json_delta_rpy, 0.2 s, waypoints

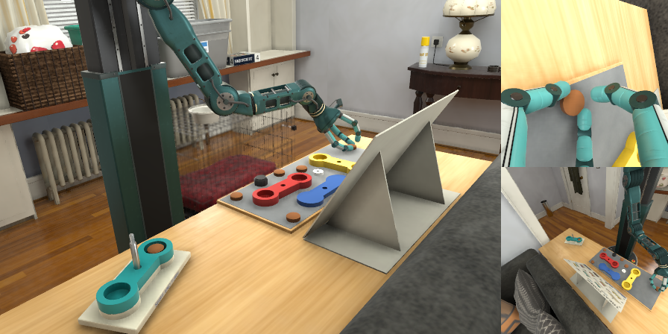R 409 478 33, 71 27 -65, 61 -70 37, 29, tips 0 -28 152, 15 9 149, -20 11 150. Base. Camera 1025 -680 490, -63 67 -38, 74 67 -5

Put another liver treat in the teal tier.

{"arm": {"position": {"x": 0.6, "y": -2.6, "z": -2.0}, "rotation": {"roll": -0.5, "pitch": 0.0, "yaw": -0.1}, "grip": 0.10, "thumb": {"thumb_x": 0.0, "thumb_y": 7.9, "thumb_z": -2.4}, "index": {"index_x": -0.4, "index_y": 0.1, "index_z": 0.2}, "middle": {"middle_x": 4.5, "middle_y": -2.7, "middle_z": -1.7}}}
